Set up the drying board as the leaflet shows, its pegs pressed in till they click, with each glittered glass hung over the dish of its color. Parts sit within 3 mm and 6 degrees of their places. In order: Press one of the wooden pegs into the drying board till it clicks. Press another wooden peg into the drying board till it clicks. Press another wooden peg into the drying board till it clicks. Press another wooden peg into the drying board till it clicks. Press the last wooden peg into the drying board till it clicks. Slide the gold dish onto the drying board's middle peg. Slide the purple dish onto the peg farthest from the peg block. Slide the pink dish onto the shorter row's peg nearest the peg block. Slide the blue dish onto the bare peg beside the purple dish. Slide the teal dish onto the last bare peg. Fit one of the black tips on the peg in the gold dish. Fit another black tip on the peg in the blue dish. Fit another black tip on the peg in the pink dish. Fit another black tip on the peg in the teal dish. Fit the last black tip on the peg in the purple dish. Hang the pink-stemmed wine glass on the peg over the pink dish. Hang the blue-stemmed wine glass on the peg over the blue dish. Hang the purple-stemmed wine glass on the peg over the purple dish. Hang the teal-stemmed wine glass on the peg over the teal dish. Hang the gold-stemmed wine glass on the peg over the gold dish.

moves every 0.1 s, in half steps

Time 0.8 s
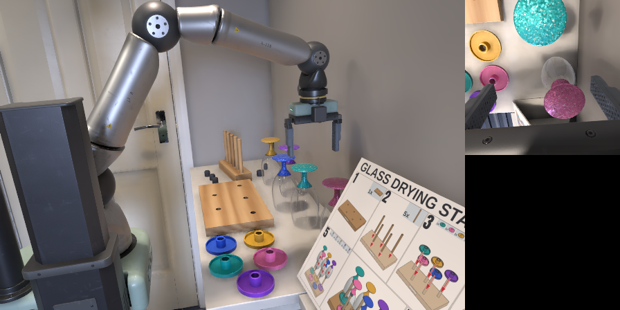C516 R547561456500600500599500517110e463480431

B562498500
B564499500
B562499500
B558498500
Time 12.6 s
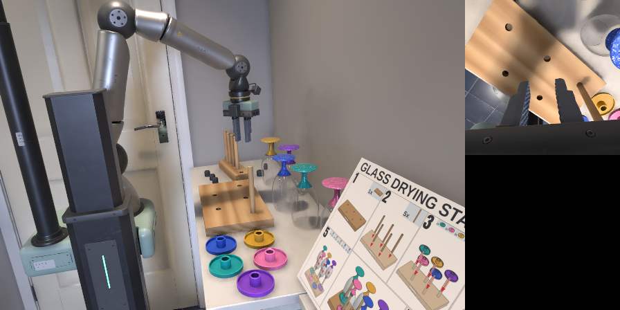C516 R505565516500600500580499440029e428469485

R492506602
R490506602
R490504602e529514531
R490504602
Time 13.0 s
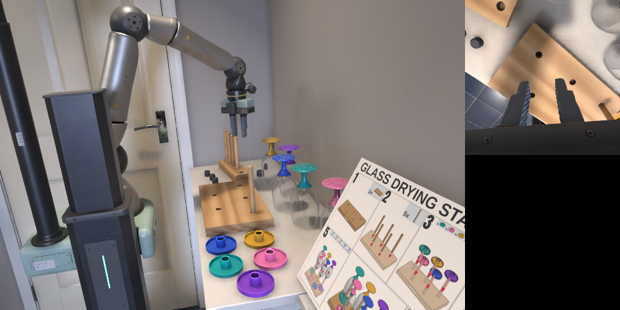C516 R502566539500600500580500440029e433472492

R492506600
R490506604
R492508602
R491510596
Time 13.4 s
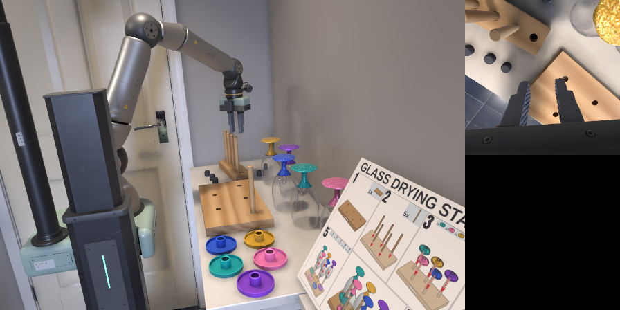C516 R500567561500600500580500440029e440477502

R491514592
R493516572
R497520546
R498516524
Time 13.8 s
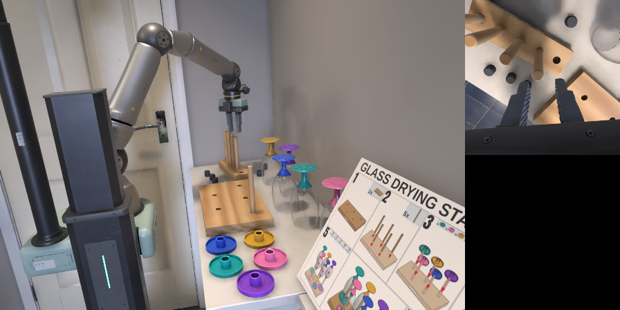C516 R499571577500600500580500440029e444482512

hold
hold
hold
hold
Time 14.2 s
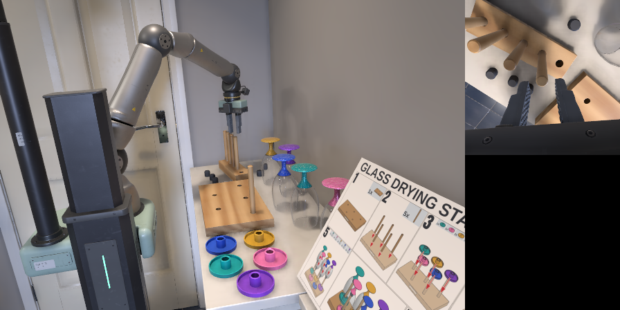C516 R499572578500600500580500440029e444483512

hold
R502500498
hold
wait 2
R500516500500500502500
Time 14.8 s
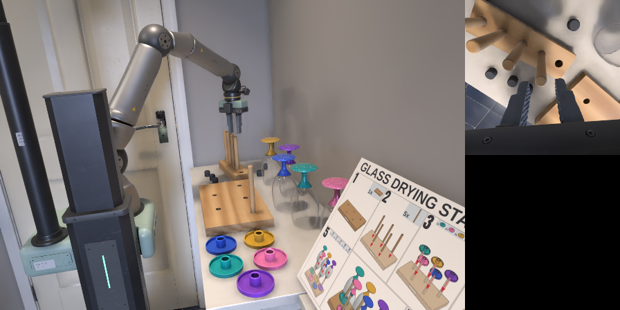C516 R499572578500600500580500440029e444483512

R500534500
R500546500
R498550500
R500548500
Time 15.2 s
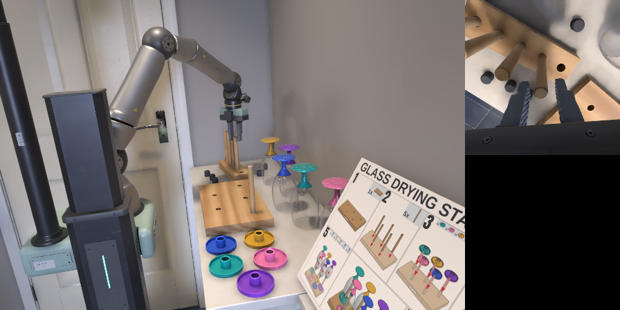C516 R499581578499600500580500440029e447485515

R500538500
R498520500
R500506500
hold
